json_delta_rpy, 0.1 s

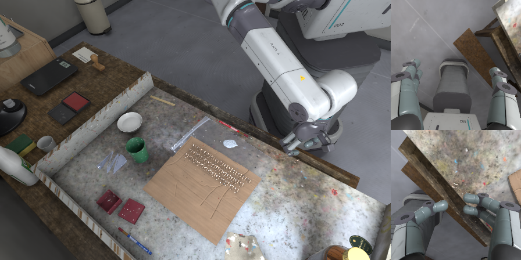R 562 -362 809, -1 0 -100, 16 -99 0, 25, tips 0 -22 129, 12 20 130, -12 20 130. L 566 -8 1027, 0 0 -100, 0 -100 0, 126, tips 0 75 145, 12 -74 147, -12 -74 147. Camera 891 -674 1428, -59 3 -80, 14 99 -7

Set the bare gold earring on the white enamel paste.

{"right": {"position": {"x": 0.0, "y": 0.3, "z": -0.8}, "rotation": {"roll": 0.0, "pitch": 0.0, "yaw": 0.4}}, "left": {"position": {"x": 0.0, "y": 0.1, "z": 0.0}}}
